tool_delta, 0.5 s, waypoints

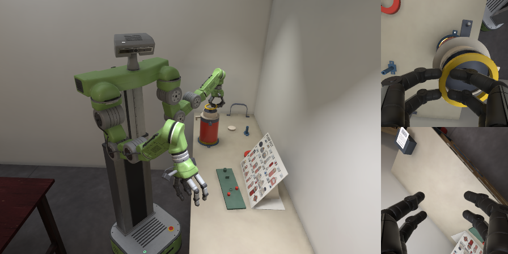R 23 659 647, 29 91 -28, -64 41 66, 64, tips 19 -40 146, 18 40 146, -18 40 146, -18 -40 146. L 214 782 1699, 0 100 -1, -100 0 -5, 10, tips 19 14 130, 18 -12 130, -18 -12 130, -18 13 130. Base. Camera 1086, 1 49 87, 100 -2 0

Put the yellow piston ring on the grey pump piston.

R500499501500500500501t500500500i500500500m500500500r500499500 L497502500500500499490t500497498i500502499m500504497r500494497 B500500500
